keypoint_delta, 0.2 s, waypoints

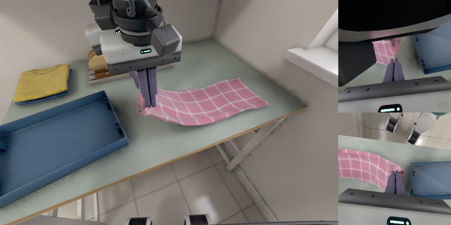R -49 260 254, -2 100 6, -94 0 -35, 3. L -87 263 337, 14 99 4, -93 15 -34, 3. Base. Head -2 50. Camera 390, 0 77 64, 100 0 0

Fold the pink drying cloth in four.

R488451496495500497504500500 L490450497495501498487504494 B500500500
